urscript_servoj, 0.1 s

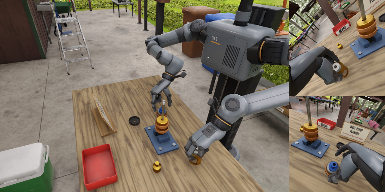R joints 45 54 -49 123 -142 78 -90, 484 -30 56, 3 34 -94, 97 -23 -5, 46, tips 17 4 124, 27 88 125, 6 44 75, -13 41 66. L joints 97 91 -123 127 42 -36 78, 548 269 66, -1 0 -100, -100 8 1, 38, tips 16 -20 123, 26 -75 125, 6 -74 124, -14 -42 56. Torso joints 603. Base. Camera 947 519 625, -45 -68 -58, -84 54 1
servoj([0.7785, 0.9401, -0.8472, 2.1444, -2.4754, 1.3598, -1.5751]) # right
rq_move(133) # right
set_thumb([0.017, 0.004, 0.124]) # right
set_index([0.027, 0.088, 0.125]) # right
set_middle([0.006, 0.044, 0.075]) # right
set_ring([-0.013, 0.041, 0.066]) # right
servoj([1.6951, 1.5932, -2.1455, 2.2173, 0.7288, -0.6257, 1.3598]) # left
rq_move(154) # left
set_thumb([0.016, -0.020, 0.123]) # left
set_index([0.026, -0.075, 0.125]) # left
set_middle([0.006, -0.074, 0.124]) # left
set_ring([-0.014, -0.042, 0.056]) # left
set_torso([0.603])
set_base([0.000, 0.000, 0.0000])

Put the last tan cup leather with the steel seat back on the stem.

servoj([0.7312, 0.9244, -0.8844, 2.1221, -2.5453, 1.3102, -1.5674]) # right
rq_move(147) # right
set_thumb([0.017, 0.007, 0.124]) # right
set_index([0.027, 0.084, 0.125]) # right
set_middle([0.006, 0.044, 0.074]) # right
set_ring([-0.013, 0.040, 0.066]) # right
servoj([1.6976, 1.5952, -2.1453, 2.2192, 0.7320, -0.6272, 1.3572]) # left
rq_move(194) # left
set_thumb([0.019, -0.046, 0.116]) # left
set_index([0.027, -0.063, 0.123]) # left
set_middle([0.005, -0.060, 0.119]) # left
set_base([0.000, 0.000, -0.0001])
